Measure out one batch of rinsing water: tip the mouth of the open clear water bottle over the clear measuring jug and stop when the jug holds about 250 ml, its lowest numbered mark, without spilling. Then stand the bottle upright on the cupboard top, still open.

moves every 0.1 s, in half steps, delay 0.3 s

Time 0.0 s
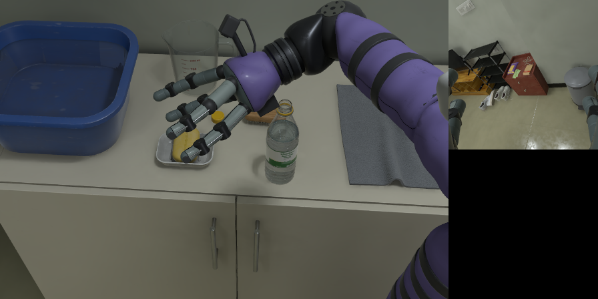C550 R478640380412529463478544587126t518426647i518574647m482574647r482426647e561615325

hold
R505502503500502500500t500503501i500496501m500496501r500504501
R513506510503504500500t500508503i500488504m500488504r500512504
R530510519506508500500t500502501i500497501m500497501r500503501
R547514531508514501500t500510503i500485504m500485504r500515504
R562516539513518500500t500498498i500504498m500504498r500496498
R572514547516522500500t500501500i500497501m500497501r500503501
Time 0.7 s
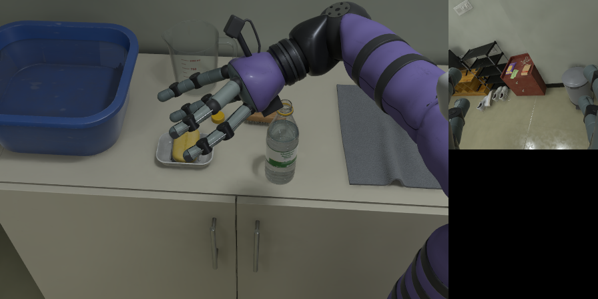C550 R482641383410530468482541589120t518431649i518567649m482567649r482433649e562615324

R577512550517524501500t500511502i500482502m500482502r500518502
R580508553517524501500t500501498i500502497m500502497r500498497
R580510553516522500500t500498497i500507496m500507496r500493496
R577516553516522500500t500498498i500507498m500507498r500493498
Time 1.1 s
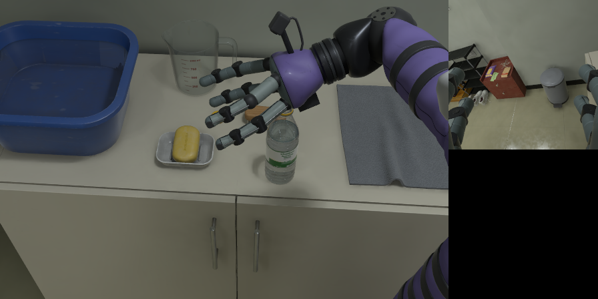C550 R498644394406532487497530595099t518439650i518555651m482555651r482445651e566616320

R574526550514524501500t500512501i500487501m500487501r500513501
R570536545514522501500t500504500i500498500m500498500r500502500
R565548542513520500500t500497499i500504498m500504498r500496498
R559558541513518500500t500494499i500507498m500507498r500493498
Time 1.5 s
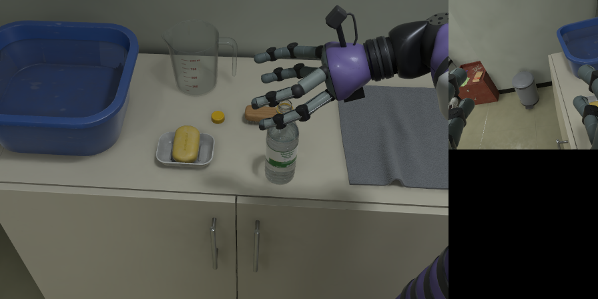C550 R513648405405532505512520597104t518440648i518560649m482560649r482440649e566616319

R554568538511518501500t500497499
R550576534510516499500t500500499i500502499m500502499r500498499
R546580529509514498500i500500499m500500499r500500499
R540582529507512499500t500501500i500501500m500501500r500499500
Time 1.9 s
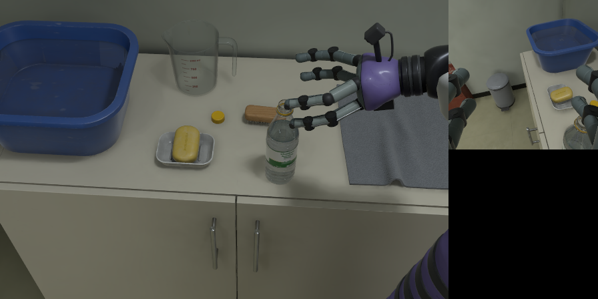C550 R528663415407529523527510596109t518437647i518562647m482562647r482438647e562615325

R538584528508512501500t500503501i500498501m500498501r500502501e433512615
R536586527508512501500t500501500i500498500m500498500r500501500e447524622
R535580523506510500500i500498500m500498500r500502500e466532614
R528570518504508499500e486532594
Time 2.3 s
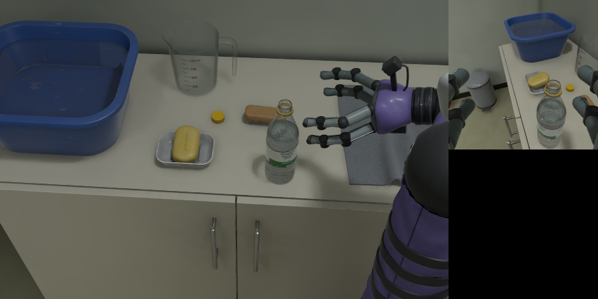C550 R536679421410528533535505593108t518439647i518563647m482563647r482437647e549616346

R522554513504506499500e504524563
R513536510503504500500e512516535
R507520505
R503506500500502500500
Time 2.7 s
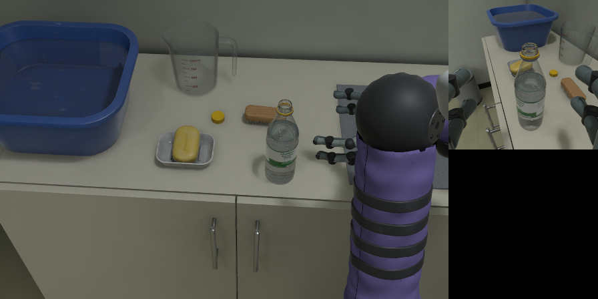C550 R543694425412526540541501591106t518439646i518561647m482561647r482439647e546622367

R500500500
hold
hold
R496504501t500501500
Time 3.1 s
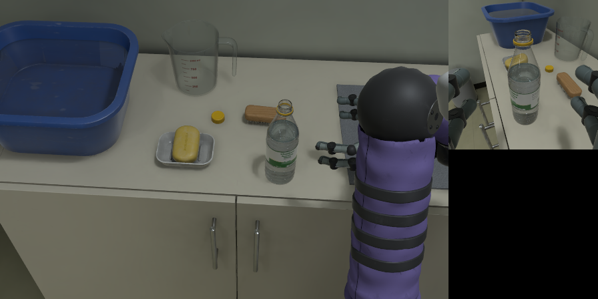C550 R544696426412525541543500590106t518439646i518561647m482561647r482439647e547624369

R490514503t500507501i500490501m500490501r500510501
R479528510t500502501i500498500m500498500r500502500
R469540516t500504500i500497499m500497499r500503499
R459550520t500501499i500498499m500498499r500502499
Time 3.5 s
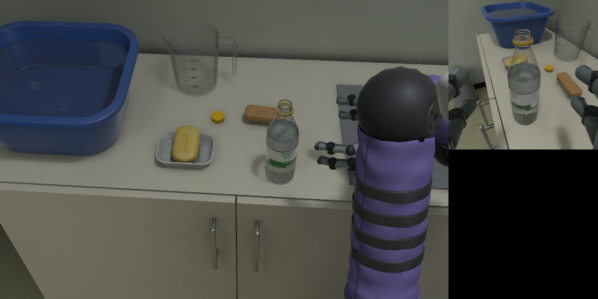C550 R543698426412526541543500590101t518441647i518559647m482559647r482441647e546624370

R454554521t500502499i500496499m500496499r500504499
R456552522t500503500i500495500m500495500r500505500
R457546521t500504500i500494500m500494500r500505500
R460536518t500509500i500494500m500494500r500506500
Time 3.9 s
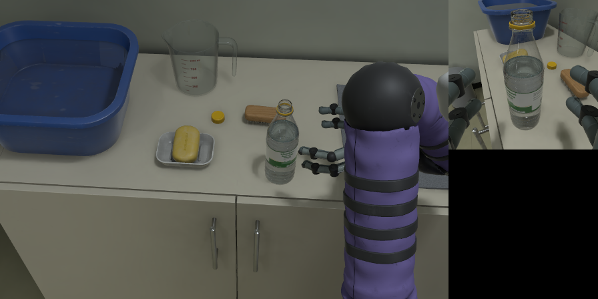C550 R535708430412526541542500591093t518445646i518554646m482554646r482446646e542629378

R463526516t500503500i500495500m500495500r500505500
R468518515t500502500i500496500m500496500r500504500
R472512513t500501500
R479508510t500503500
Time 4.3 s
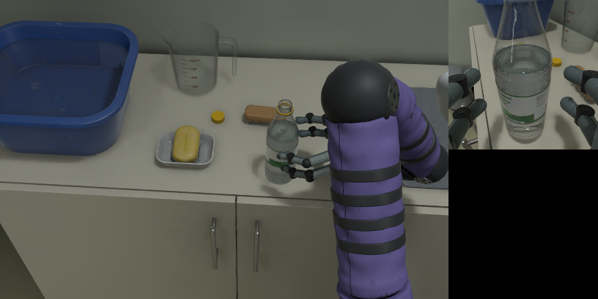C550 R525717435412526541542501591079t518451647i518547646m482547646r482453646e538634384

R488504505t500502500i500495500m500495500r500505500
R494500502t500507500i500487499m500487499r500514499
Rt500501500i500501500m500501500r500499500
Rr500495500
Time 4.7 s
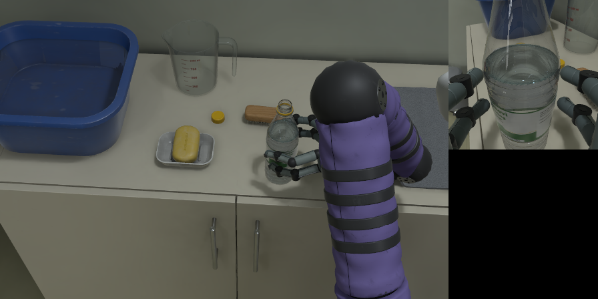C550 R521719437412526541543501591073t518454646i518543646m482543646r482457646e535635385

Rt500503500i500497500m500500501r500500501
Rt500505500i500495500m500499500r500501500
Rt500505500m500499500r500500501
Rt500505500i500495500m500502500r500498500
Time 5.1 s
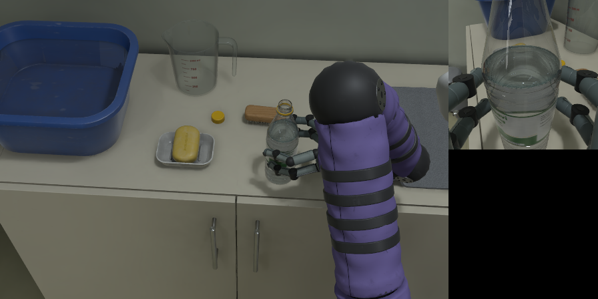C550 R521719437412526541543500590066t518458647i518540646m482542647r482458647e535635385

Rt500505500i500495500
Rt500505500i500495500m500501500
Rt500501500i500499500m500499500
Rt500509498i500486497m500485498r500515498
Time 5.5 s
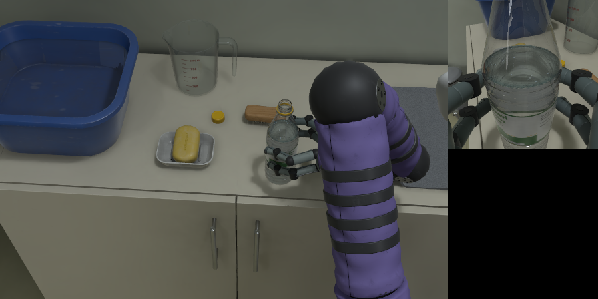C550 R521719437413526541543500590055t518464647i518535646m482543647r482457647e535635385

Rt500518496i500474493m500472495r500528495
Rt500524493i500466489m500467491r500534491
Rm500470492r500529492
hold
hold
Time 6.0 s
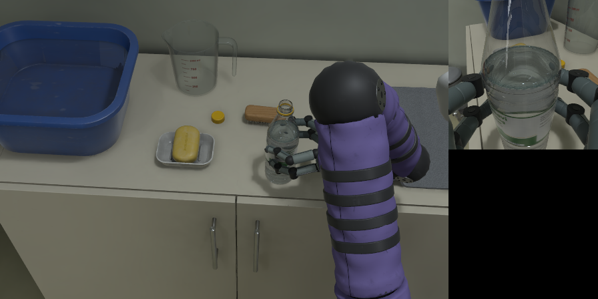C550 R521719437413526541543500590050t518466646i518532646m482536646r482465646e535635385

R500494500
R498484501
R493472504494500500500
R487464509486502502500
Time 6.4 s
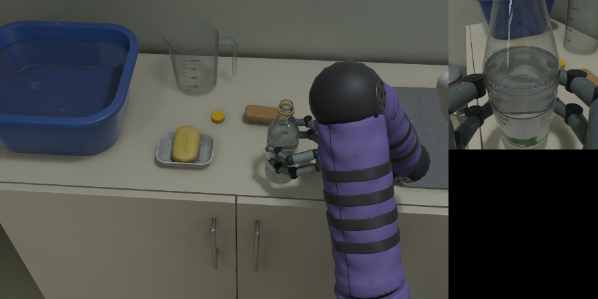C550 R521718437413526541543501590048t518467646i518531646m482535646r482466646e535635385

R479458515479504503500
R470458523473504502500
R461462528469504503500
R455468533467506505500
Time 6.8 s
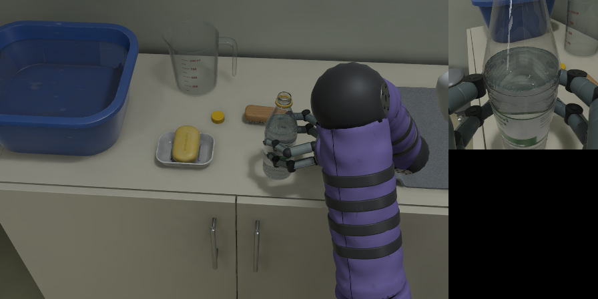C550 R518712439413529540544510589048t518467645i518531646m482535646r482466646e534629377

R450472537467506505500e477498488
R446476541466506506500
R443480544466506506500
R441482545466506506500
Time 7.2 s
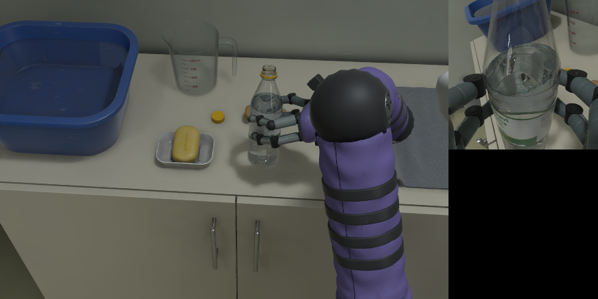C550 R508705446413536534546533583048t518467645i518531646m482535646r482466646e531627371

R437486546466506506500
R435490548466508506500
R435490550466508506500
R431492551465506509500
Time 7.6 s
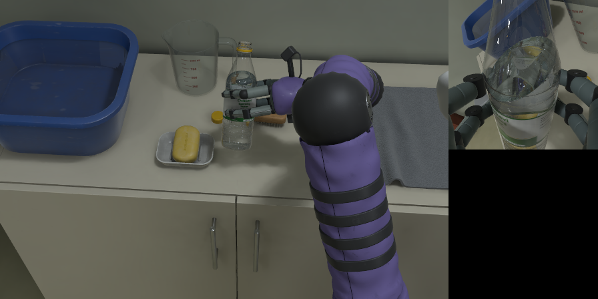C550 R496702455413540528547553571048t518467645i518531646m482535646r482466646e525630374

R429498553465506509500
R429500553467506507500
R438498548470506508500
R449500541475506508500
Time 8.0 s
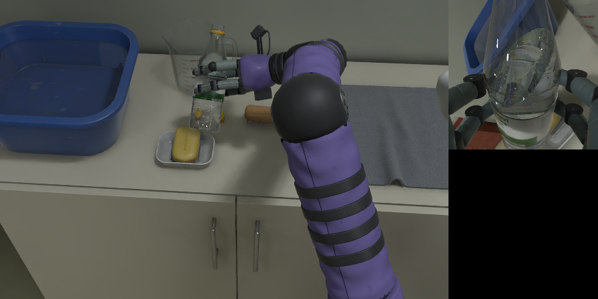C550 R479701468412542520546574549048t518468645i518531646m482535646r482466646e520637382

R462500530482504507500
R476498518490504503500
R491496508494502502500
Rt500525494i500465488m500467490r500531491
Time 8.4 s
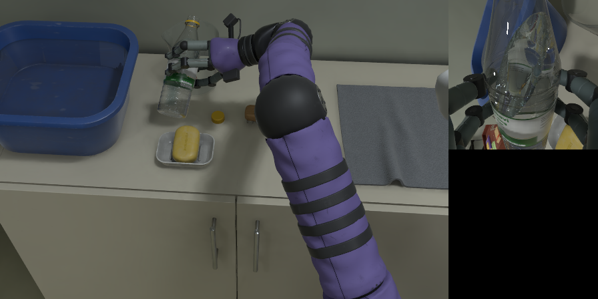C550 R468701476410541515544583534048t518468645i518532646m482535646r482466646e516646390

hold
hold
Rt500525492i500464487m500466489r500531490
hold
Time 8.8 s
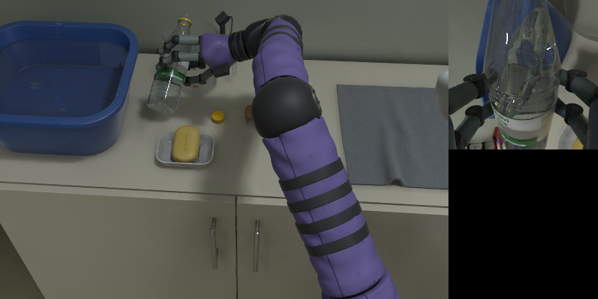C550 R465701478410541515543585530047t518469646i518532646m482535646r482467646e516647391

R500498500
hold
hold
hold
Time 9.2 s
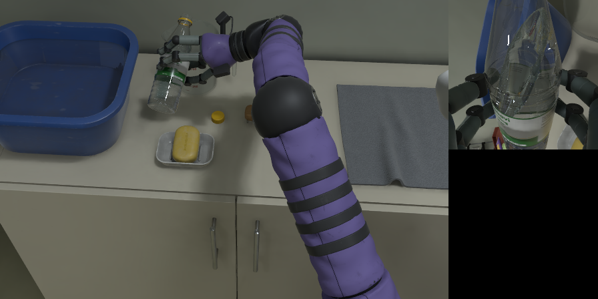C550 R465701478410541515543585530047t518469646i518532646m482535646r482467646e516647391

hold
hold
hold
hold
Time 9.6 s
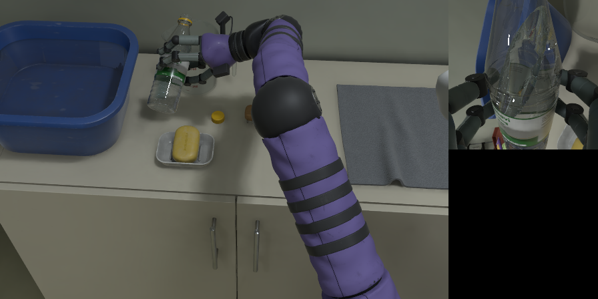C550 R465701478410541515543585530047t518469646i518532646m482535646r482467646e516647391

hold
R502496496487500503500e497508505
R500494494474500507500
R498496494470500508500
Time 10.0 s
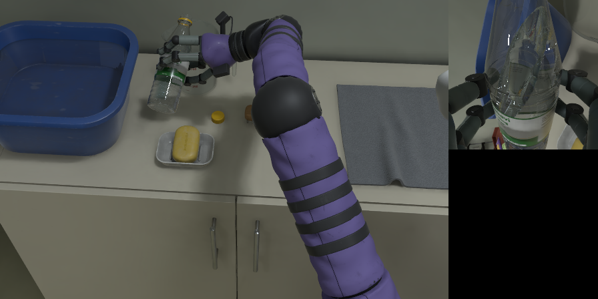C550 R465701478410541515543585530047t518469646i518532646m482535646r482467646e516647391

R500496494471500506500
R500496497478500505500
R502494499488500505500
R500496497490500503500
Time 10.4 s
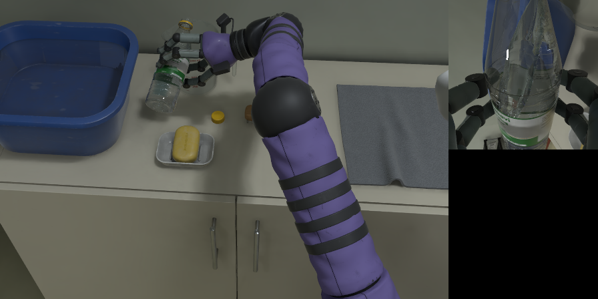C550 R465701476408539507539591512047t518469646i518532646m482536646r482467646e517650394

R499496498491500502500
R500496500491500502500
R502494499493500501500
R503496500494500502500
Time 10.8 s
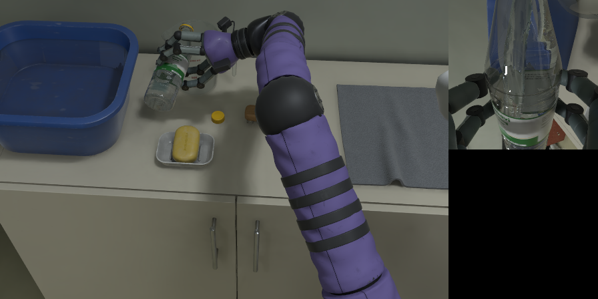C550 R465700476407537504537593504047t518469646i518532646m482536646r482467646e518651395

R503496500494500502500
R500496500494500502500
R499494498496500501500
R500496500496500501500
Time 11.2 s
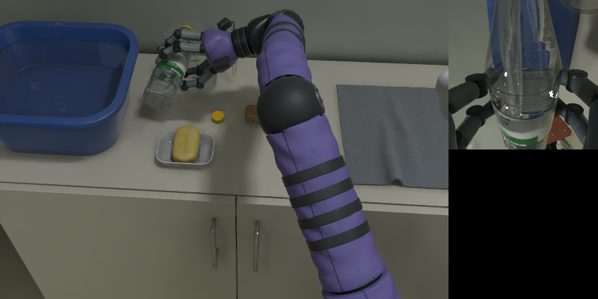C550 R465700476406535502535594499047t518469646i518532646m482535646r482467646e518652396

R503496500496500501500
R502496499
R500494500497500500500
R500494500496500501500
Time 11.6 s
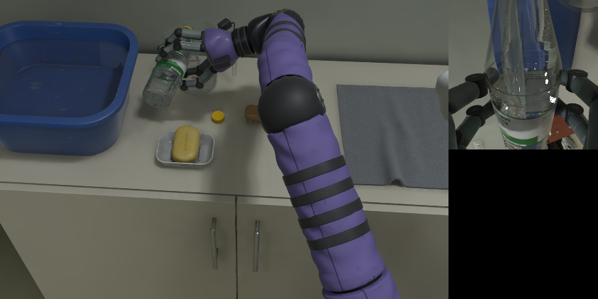C550 R465699476406535501534594497047t518469646i518532646m482535646r482467646e519652397

hold
R502496499496500501500
R502496499496500501500
R500496500
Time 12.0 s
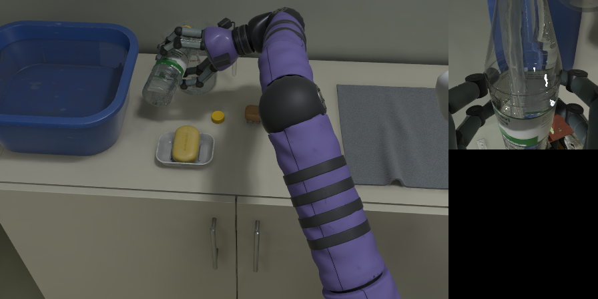C550 R465698476406534500534594494047t518469646i518532646m482535646r482467646e519652397

R500494500498500501500
R501494502496500501500
R503496500496500501500
hold
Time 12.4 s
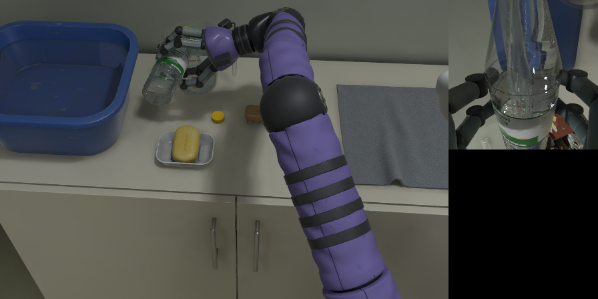C550 R465698476406533499533594492047t518469646i518532646m482535646r482467646e519652397

R500496500497500500500
R500496500496500501500
hold
R502496499
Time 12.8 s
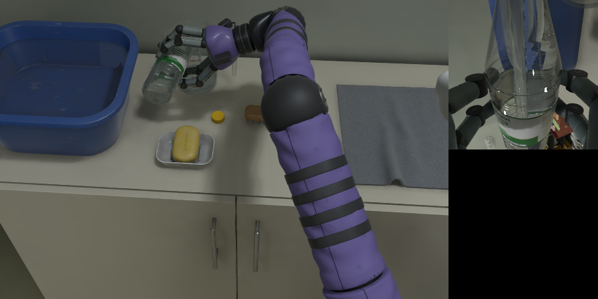C550 R465697476406533498533594490047t518469646i518532646m482535646r482467646e520653398

R500496500497500500500
hold
R501498502498500501500
R500496500498500501500
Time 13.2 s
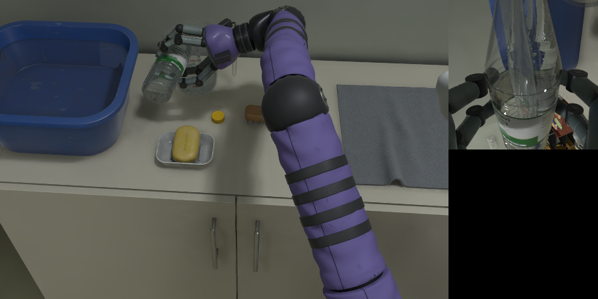C550 R465697476405532498532594489047t518469646i518532646m482535646r482467646e520653398

R500496500497500500500
R502496499497500500500
R502498499498500501500
hold
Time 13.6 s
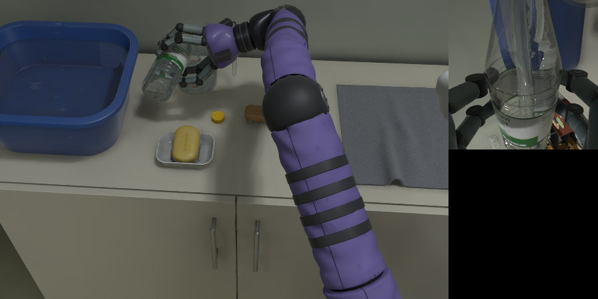C550 R465697476405532497532594487047t518469646i518532646m482535646r482467646e520653398

R500498500
hold
hold
hold
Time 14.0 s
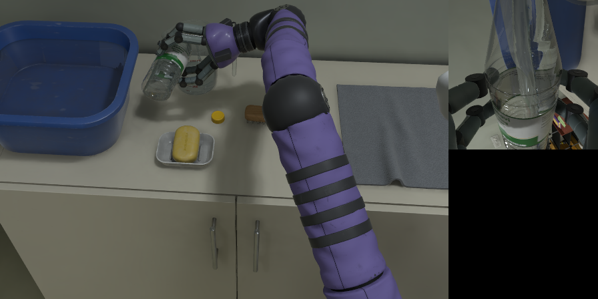C550 R465696476405531497532594486047t518469646i518532646m482535646r482467646e520653398

hold
hold
hold
hold
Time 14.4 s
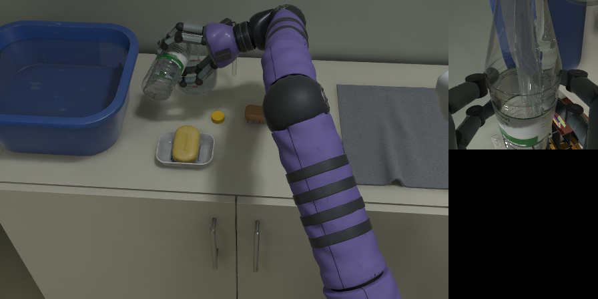C550 R465696476405531497532594486047t518469646i518532646m482535646r482467646e520653398

hold
hold
hold
R500502500504500499500
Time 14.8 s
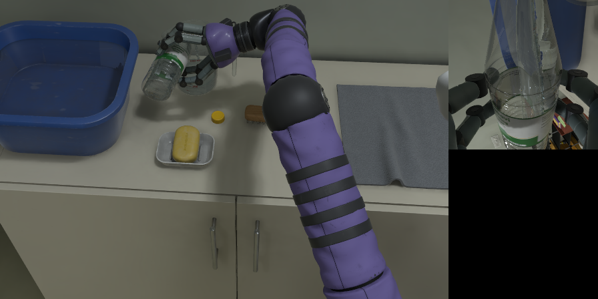C550 R465696476405531497532594486047t518469646i518532646m482535646r482467646e520653398

R500508497512500495500
R500512497520500493500
R500514497528500492500
R502512499530500492500
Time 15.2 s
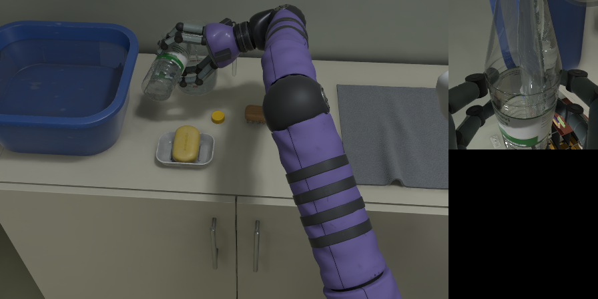C550 R465697476405532498532594488047t518469646i518532646m482535646r482467646e520653398

R500506500529500494500e484488482
R501502502517500496500
R500500500
hold
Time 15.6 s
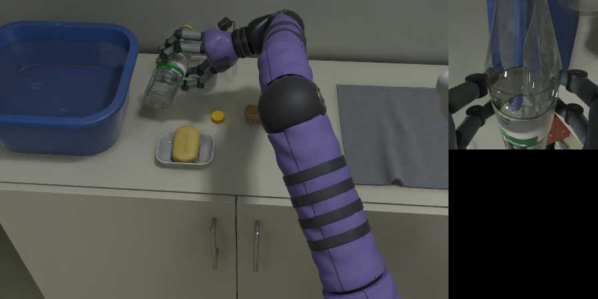C550 R465700476407537505538592508047t518469646i518532646m482535646r482467646e517650394

hold
hold
hold
hold
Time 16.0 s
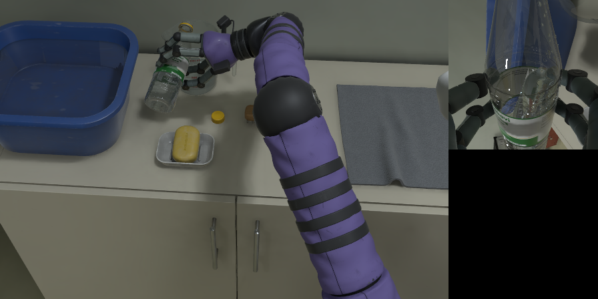C550 R465700476408538507539591513047t518469646i518532646m482535646r482467646e517650393

hold
hold
hold
hold
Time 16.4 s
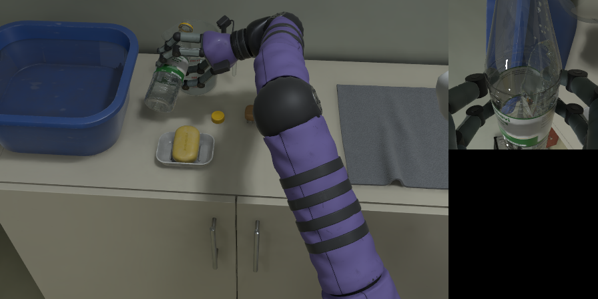C550 R465700476408538507539591512047t518469646i518532646m482535646r482467646e517650393

hold
hold
hold
hold
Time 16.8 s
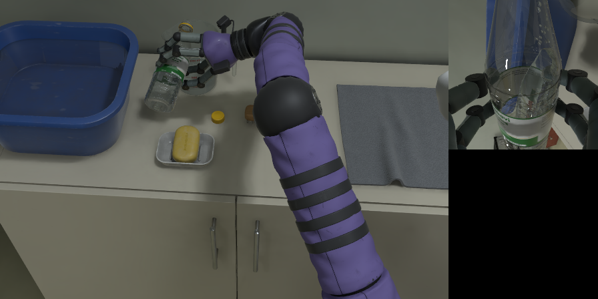C550 R465700476408538507539591512047t518469646i518532646m482535646r482467646e517650393

hold
hold
hold
hold
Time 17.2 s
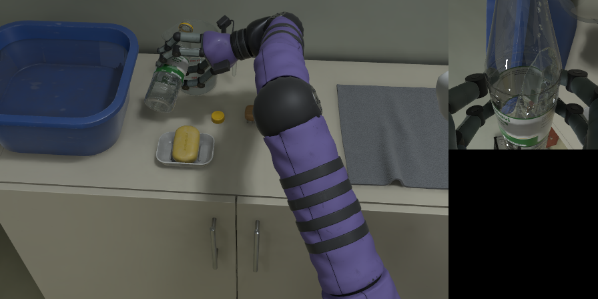C550 R465700476408538507539591512047t518469646i518532646m482535646r482467646e517650393

hold
hold
hold
hold
